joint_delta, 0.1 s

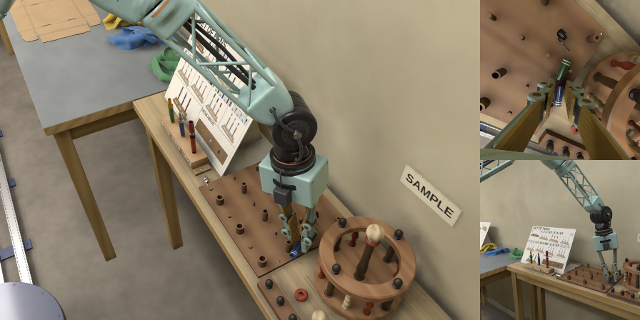R joints 27 55 84 -11 34 135, 857 -460 27, 7 -16 -98, 44 -88 17, 21. Torso joints 144. Camera 453 -895 869, 35 61 -71, 87 -49 0

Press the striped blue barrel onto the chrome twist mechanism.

R500500500500501500479
